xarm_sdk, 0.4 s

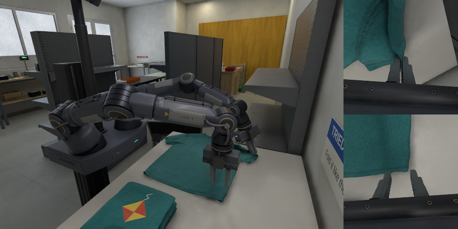R 665 -100 873, 0 0 -100, 100 0 0, 36. L 749 225 834, 41 -1 -91, 62 73 27, 3. Base. Camera 770 -631 1302, -44 83 -33, 89 46 -3
right.set_servo_cartesian([664.8, -100.3, 873.0, 179.9, 0.0, 89.8])
right.set_gripper_position(275)
left.set_servo_cartesian([748.6, 225.1, 833.8, 163.2, 17.7, 134.5])
left.set_gripper_position(23)
base.move(0.0, 0.0, 0.0)

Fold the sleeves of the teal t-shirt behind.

right.set_servo_cartesian([670.1, -100.2, 867.8, 179.9, 0.0, 89.8])
left.set_servo_cartesian([752.5, 225.6, 828.8, 163.1, 18.9, 136.9])
left.set_gripper_position(0)
base.move(0.1, 0.1, 0.0)
